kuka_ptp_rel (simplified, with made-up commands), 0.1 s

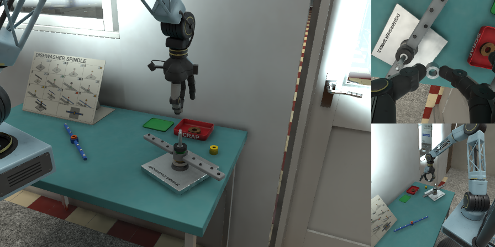R joints 54 29 43 113 -25 45 -20, 626 -182 225, 5 2 -100, 91 40 6, 18, tips 0 -22 176, 30 95 176, 0 19 178, -30 94 176. Torso joints 520. Camera -197 -794 669, 73 52 -45, 58 -81 1

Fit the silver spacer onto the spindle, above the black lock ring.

PTP_REL {A1 0.29, A2 -1.18, A3 -0.73, A4 0.43, A5 1.40, A6 0.02, A7 2.41}
GRIP(3.6)
